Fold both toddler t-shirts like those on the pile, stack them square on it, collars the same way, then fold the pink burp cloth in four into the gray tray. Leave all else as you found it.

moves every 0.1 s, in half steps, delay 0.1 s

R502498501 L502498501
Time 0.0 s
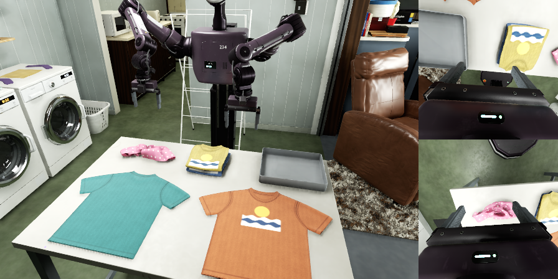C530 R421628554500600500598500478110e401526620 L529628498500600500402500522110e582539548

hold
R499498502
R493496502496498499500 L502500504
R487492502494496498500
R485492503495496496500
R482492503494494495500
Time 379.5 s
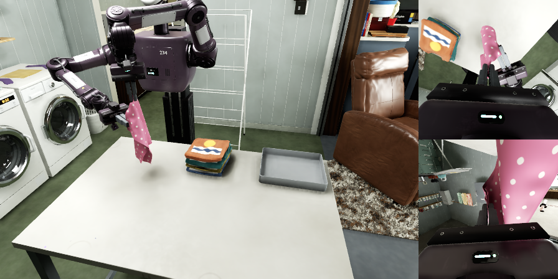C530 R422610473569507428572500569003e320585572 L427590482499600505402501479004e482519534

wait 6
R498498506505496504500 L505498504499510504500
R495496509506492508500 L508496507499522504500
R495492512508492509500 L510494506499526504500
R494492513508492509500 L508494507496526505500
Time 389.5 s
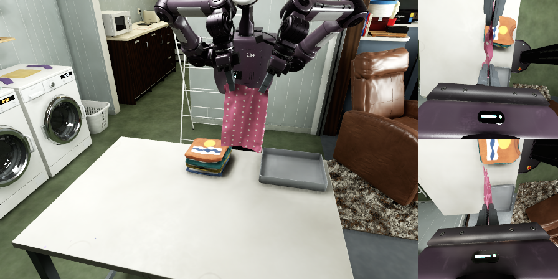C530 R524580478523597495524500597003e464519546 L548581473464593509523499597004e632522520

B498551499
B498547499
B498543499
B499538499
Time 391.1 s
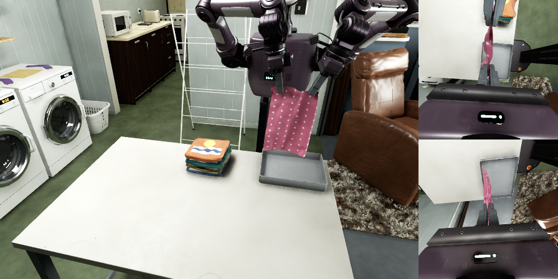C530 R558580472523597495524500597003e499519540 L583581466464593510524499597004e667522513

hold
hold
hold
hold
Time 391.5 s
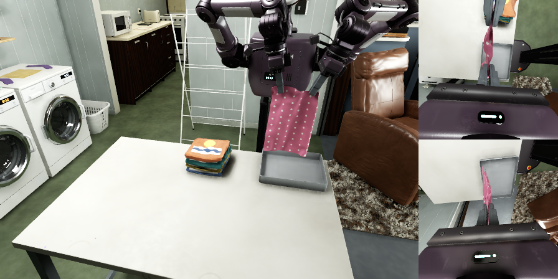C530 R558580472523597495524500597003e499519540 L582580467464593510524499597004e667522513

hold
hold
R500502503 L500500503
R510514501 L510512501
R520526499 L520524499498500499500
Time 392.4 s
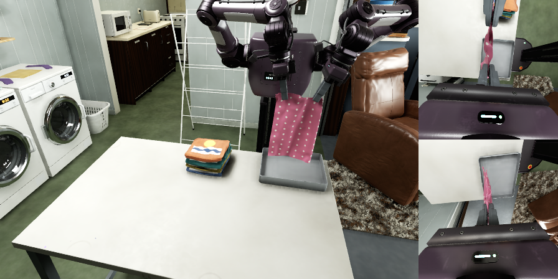C530 R564589471523597495524500597003e500523535 L588588465465593509523499597004e671527511

R516530500498498499500 L514526499
R513530501 L513526501498500499500
R510528501 L511528502
R509528502 L509528502498500499500
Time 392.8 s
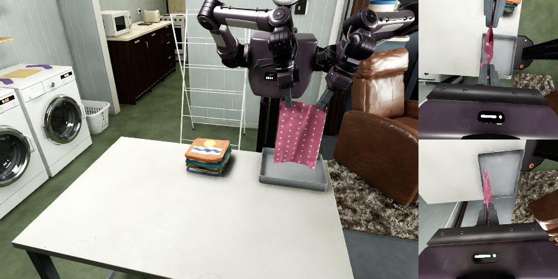C530 R567595470523597494523500597003e500526532 L591594465466594509523500597004e674530511

R506528502 L506526502
R502528504 L503526503498500499500
R499526504498500499500 L500526503
R499526504497500500500 L499524507497500500500
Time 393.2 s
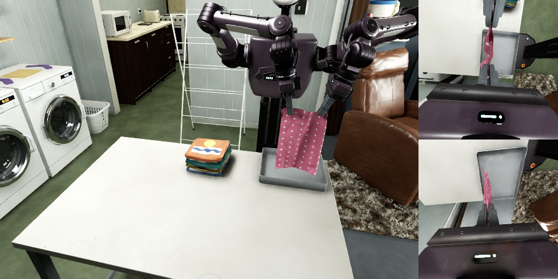C530 R569601470523597494523500597003e499529530 L593600465466594508523500597004e675532510

R499526507496500502500 L499524507496500499500
R501524508 L499524507494500500500
R501524508496500499500e494508498 L501526508
R499524510496500499500 L501524508497500500500
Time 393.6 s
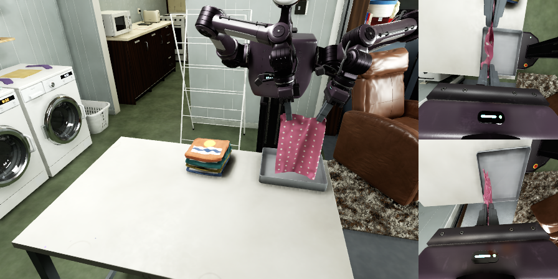C530 R569608471523597492524503597003e497531529 L593607466466594505523503597004e678535509

R499524513496500502500 L501524511497500500500
R501524514496500502500 L500524516496500502500
R503522521 L504524522496500502500e517526496
R504522530496500499500 L506522529496500502500
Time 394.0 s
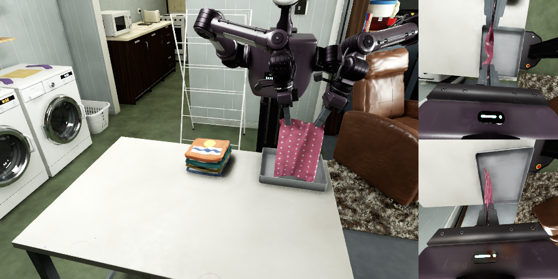C530 R569613473522597489524506597003e496532529 L593612468466594503523505597004e681539509

R505522536494500500500 L507520538494500500500
R507520541496500502500 L506518542
R507516541 L507518541497500500500
R505516536 L507518535
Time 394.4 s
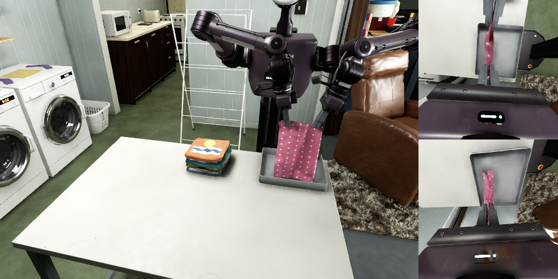C530 R571618481522597486524508597003e493534529 L595617476465594500523508597004e686544512

R507516532 L507516532
R505516531 L505514531
R505516531e500500500 L505516531
R504516530 L505516531
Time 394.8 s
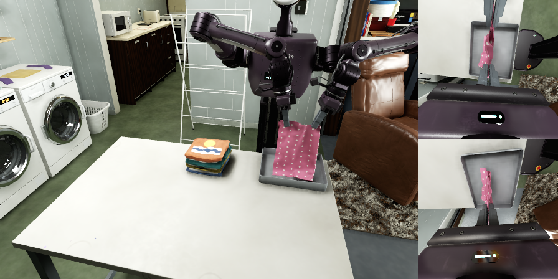C530 R573622487522597486524508597003e492535529 L597620482465594500523509597004e690547514

R504518530 L505518531501500498500
R505520528501500498500 L505520528504502498500
R503522527503500500500 L505522525e505520497
R503524527504500498500 L505524525503500500500
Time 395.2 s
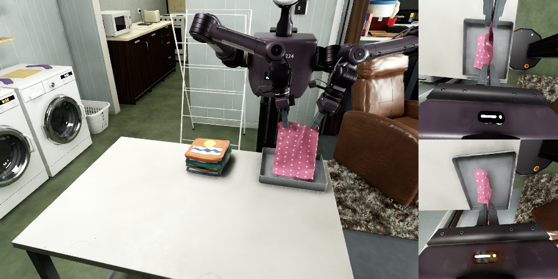C530 R574626493522597487524508597003e492537528 L598625488465594502524507597004e692550514

R505526525 L505526525
R503526524503500500500 L503526524503500500500
R503526524503500500500 L503524524504500498500
R503524521504498498500 L503524521504500498500
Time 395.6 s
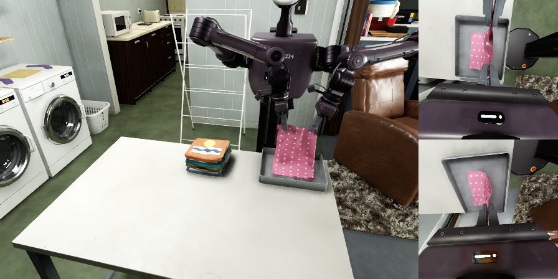C530 R575633499522597490524505597003e492540526 L599632494466594504523504597004e693553514

R503524518504498498500 L503524518504500498500
R501524517506500500500 L503524518505500497500
R501522517507500498500 L501522517507500498500e495516488
R501522517507500498500 L503522515507500498500e499520489
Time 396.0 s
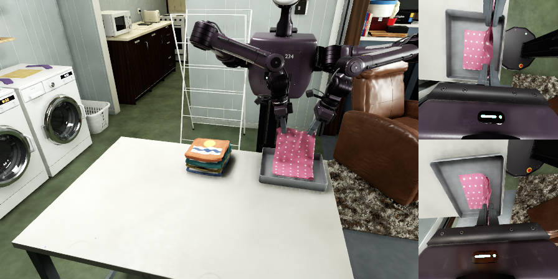C530 R576638502523597493523501597003e492543524 L600637497467594508523500597004e693556513

R503524515507500498500 L502522513506500500500
R503524515507500498500 L501522514506500500500
R502522513507500498500e504510493 L501524514505500497500
R499520510504500498500 L501522511505500497500
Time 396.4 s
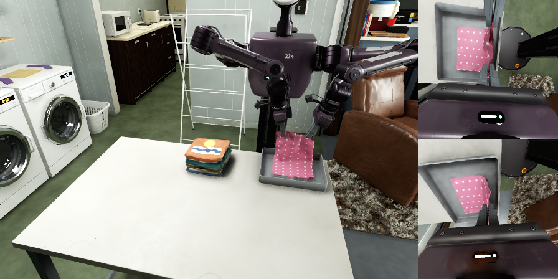C530 R577644505525597500524494597003e493546522 L601643500468594513523495597004e692558511

R499512507 L499512507
R499502504501500498500
hold
hold
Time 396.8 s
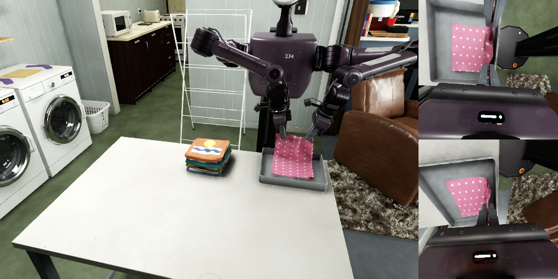C530 R577645505525597501524493597003e493547522 L601644500468594514523493597004e691558510

hold
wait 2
R497500500 L497498500
hold
hold
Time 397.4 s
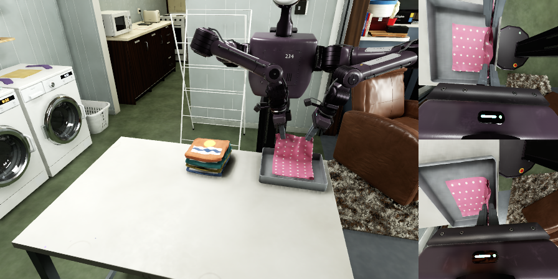C530 R577645505525597501524493597003e493547522 L600644500468594514523493597004e691558510

hold
R497504497503500500500 L498504496503500500500
R495508490506500500500 L496510489506500500500
R493512486506500500500 L495514485507500498500
R495514485506500500500 L494514482507500498500
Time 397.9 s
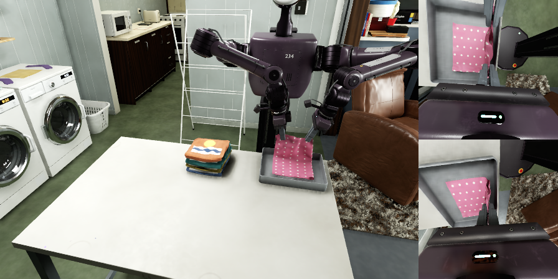C530 R576647503526597503524491597003e493549521 L600646498469593517523490597004e689558508

R495514485507500498500 L494514482507500498500
R495514485 L495514485504500498500
R493514483504500498500 L494514482504500498500
R493516481504500498500 L493516481504500498500
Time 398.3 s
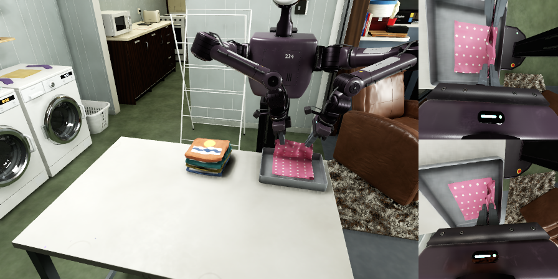C530 R575651499526596508524486596003e493552520 L599650493470593522523485596004e685559504

R491518477504500498500 L491518477504500498500
R491518477504500498500 L491520474504500498500
R491518477504500498500 L491518474504500498500e474498478
R493518475504500498500 L493518475503500500500e470500479
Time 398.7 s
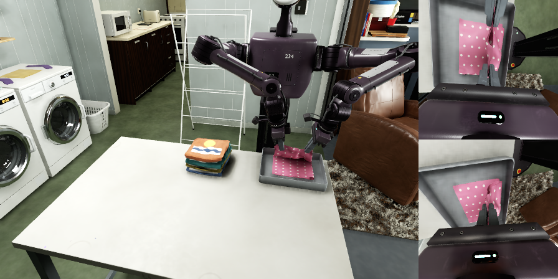C530 R573655493528595511523482596003e494555518 L597654487471592525523481595004e680559499

R493518478504500498500 L494518476503500500500e472502481
R493520481503500500500 L493520478504500498500
R493518481503500500500 L493520481504500498500
R492518482504500498500 L493520483
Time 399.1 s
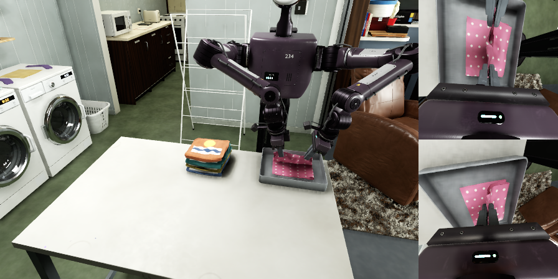C530 R572659488528595514523479595003e497558516 L596659481472592528523478595004e675560495

R495518485504500498500 L495518485503500500500
R496518486503500500500 L495518485504500498500
R493518486503500500500 L495518485
R493518486 L495520485503500500500
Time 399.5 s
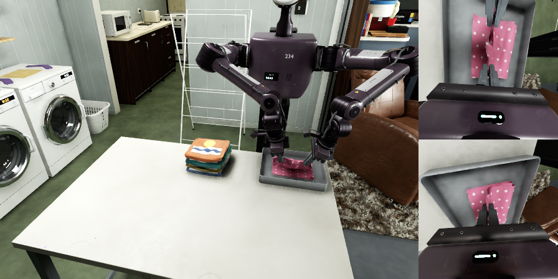C530 R571663484528594517523476594003e499561515 L595663478472591530523476594004e670562492

R495518488503500500500 L496520486503500500500
R496518489504500498500 L496520489504500498500
R495518490504500498500 L496518489e481526489
R495516490e517508493 L497518492501500498500
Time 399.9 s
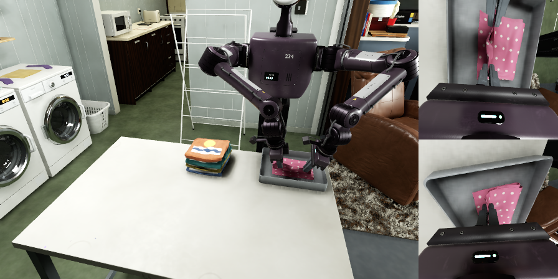C530 R570668481529594519523473594003e501564513 L594667474473590533523473594004e667566490

R497510497501500498500 L498510496501500498500
hold
R497498503500500500500
hold
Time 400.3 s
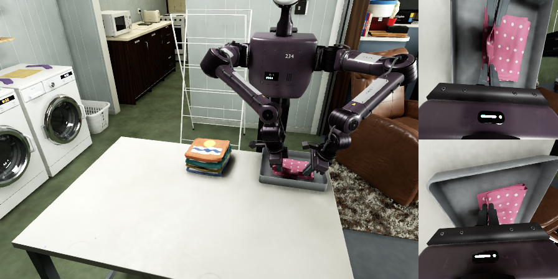C530 R570670480530593520522472593003e502565513 L594669473473590533523472593004e666567489

hold
hold
hold
L500500503
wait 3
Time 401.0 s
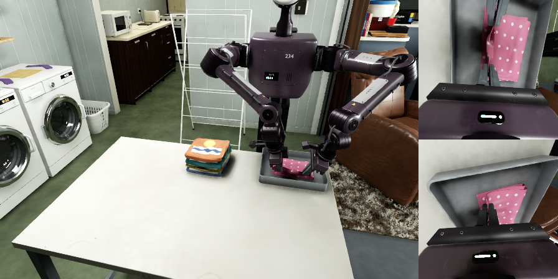C530 R570670480530593520523473593003e503565513 L594670473473590533523472593004e666567489

R497498497497500500511 L500498497497500500510
R495498493494500500521 L498498493496500502520
R495496490493500502500 L497496492493500502500
R495496490493500502519 L496494489492500501518
R496494489493500502500 L495492488493500502500
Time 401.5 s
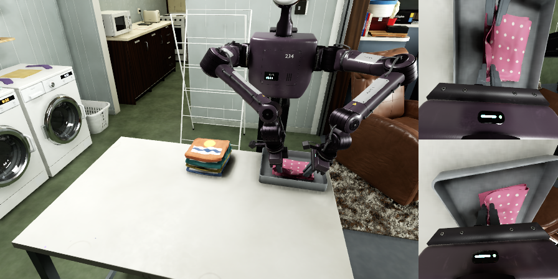C530 R569669477529594516523477595024e502564513 L594669471472591529523477594024e667566490

R496492489493500502500 L495492488493500502500
R497486492493500502500 L495488490493500502500
R497480495493500502500 L495480496493500502500
R497472497493500502500 L498470499493500502500
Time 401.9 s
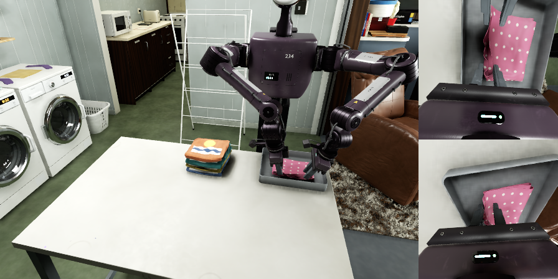C530 R569667475527596511523482596022e502562513 L593667468470592525523482596022e668565490

R499462502494500500500 L499462502494500500500
R499452502493500499500 L499452502493500499500
R499446502493500502500 L499444502492500501500
R499438504493500502500e497460513 L497436503493500502500
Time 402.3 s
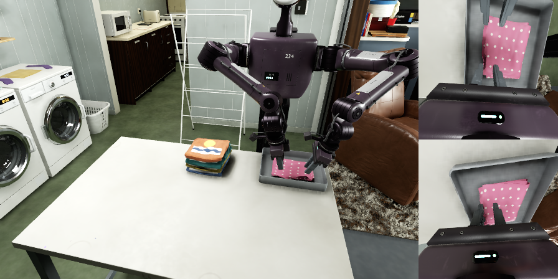C530 R569657475526596506523487596022e499556516 L593657468470593519523487596022e672561493

R500432506493500502500e494458516 L500434506494500500500
R499436504493500502500e493462518 L500436506494500500500
R500444506494500500500 L498444506495500503500
R500466506 L499468504496500502500
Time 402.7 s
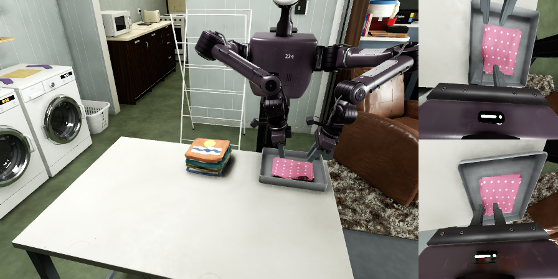C530 R569643475525597501523493597022e497547520 L593643469468594515523492597022e676556497

L500490503
R499500502500500500500 L499498502
hold
hold
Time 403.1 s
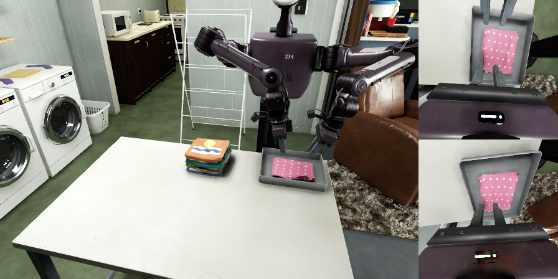C530 R569642475525597501523493597022e497546520 L593642469468594514523493597022e677556498

hold
L499498504
R499498504 L497498503
L497498503
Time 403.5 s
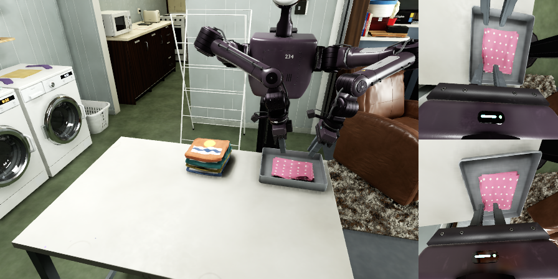C530 R569642476525597501523493597022e497546520 L593642469468594515523493597022e677556498

hold
hold
R490492515500500503510 L509490511500500497510
R479482527499500504520 L518482519498500493520
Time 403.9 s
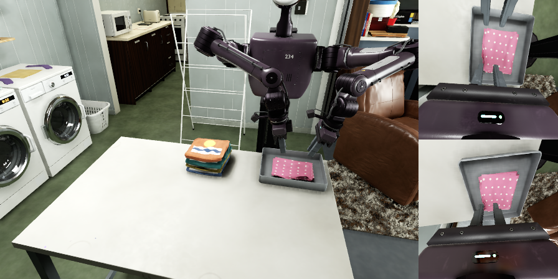C530 R568642477524597501524493597022e496546521 L594641470469594515523493597022e677556498

R474474536499500504500 L526476525495500493500e511482515
R472472539500500506530 L529472528497500492530
R468472543501500508500 L533470529495500490500
R465470546501500508517 L538468530495500490524
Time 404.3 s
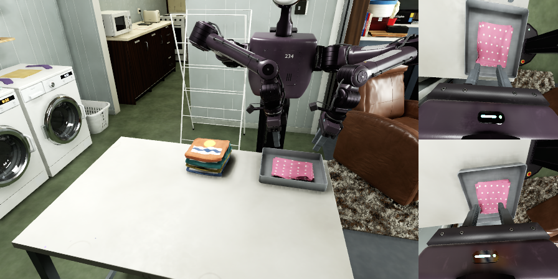C530 R562636485520598501524494597052e491541526 L600636475475596511523495597051e682552503

R462466547501500508500 L541466533496500489500
R461464551499500510509 L541464535495500488510
R460462553499500510500e479470540 L541462535495500488500
R460462553501500508510e479470543 L542462537495500488509e518478529
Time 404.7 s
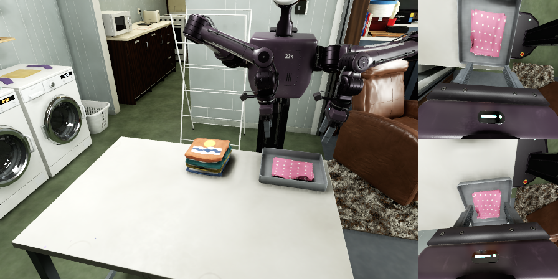C530 R554628495513599500524497597070e485535534 L610628482483598507522496597071e688551509

R460464553501500508500 L542464537495500488500e514468533
R461464551501498508510 L542464534495500488510e515472534
R462466549501498508500 L541466533496500489500e511476533
R465468546501500508510 L538466533496500489510e508478531
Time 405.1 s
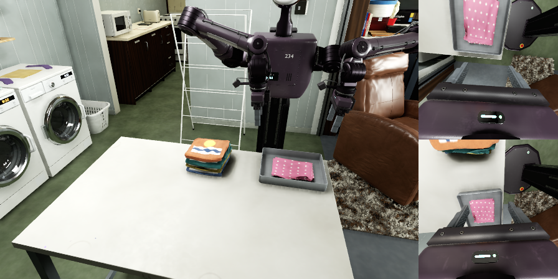C530 R545619507506600500524499597097e479530544 L620619490492600503522499598097e692545518

R468470543501500508500 L535468530496500489500e509482526
R470472540501500508510 L532472528497500492510e507478532
R473476535499500507500 L527476524497502492500e504472532
R478480529500500506500 L523480520498502493500e499474528
